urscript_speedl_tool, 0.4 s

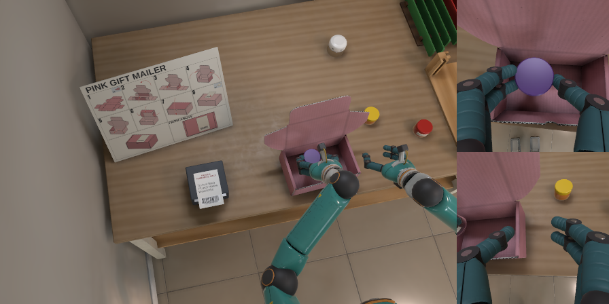R 444 1191 423, -22 69 68, 97 8 24, 50, tips 0 -34 146, 12 33 147, -12 33 147. L 255 1216 416, -16 81 57, 96 0 27, 44, tips 0 34 145, 12 -29 146, -12 -26 146. Base. Camera 2146, 0 94 34, 100 0 0

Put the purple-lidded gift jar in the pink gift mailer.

speedl(in_tool([0.000, 0.000, 0.000, 0.00, 0.00, 0.00]), a=5) # right
rq_move(153) # right
set_thumb([0.000, 0.000, 0.000]) # right
set_index([0.000, 0.000, 0.000]) # right
set_middle([0.000, 0.000, 0.000]) # right
speedl(in_tool([-0.033, -0.001, 0.128, 0.00, 0.00, 0.00]), a=5) # left
rq_move(195) # left
set_thumb([0.000, 0.000, 0.000]) # left
set_index([0.000, 0.000, 0.000]) # left
set_middle([0.000, 0.000, 0.000]) # left
set_base([0.000, 0.000, 0.000])
